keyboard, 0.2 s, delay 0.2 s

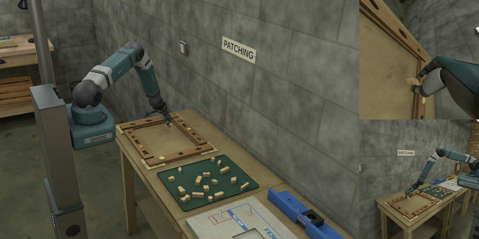R -60 1006 1911, 37 93 -2, 4 1 100, 8, tips 15 30 124, 15 63 126, 6 44 68. Base. Camera 1073, 0 46 89, 100 0 0

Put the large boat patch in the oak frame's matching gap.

> a37 w36 i1 q3 x8
